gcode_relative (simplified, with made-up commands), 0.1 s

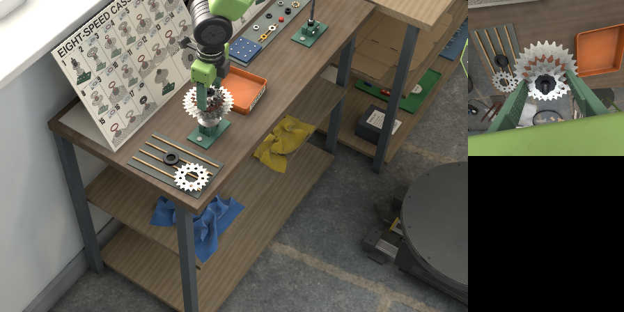R 853 -23 136, 4 -2 -100, -51 -86 0, 70. Base. Camera 931 1212 1427, -7 -63 -78, -99 10 1

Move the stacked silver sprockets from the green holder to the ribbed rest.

G91 G1 X0.0 Y0.0 Z7.0 A0.0 B0.0 C0.0 S64.5
